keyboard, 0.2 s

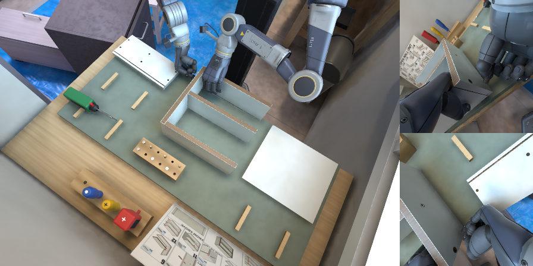R 41 769 527, 74 50 -45, -57 82 -4, 0, tips 21 44 80, 17 49 125, 6 43 74, -10 40 66, -22 39 60. L 103 770 489, 16 98 -8, 58 -2 82, 10, tips 6 -31 123, 20 -56 125, 5 -56 125, -13 -55 121, -28 -55 109. Base. Camera 840, 7 93 35, 100 -7 0

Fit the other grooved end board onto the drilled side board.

R> index 0 -2 0 L> x10
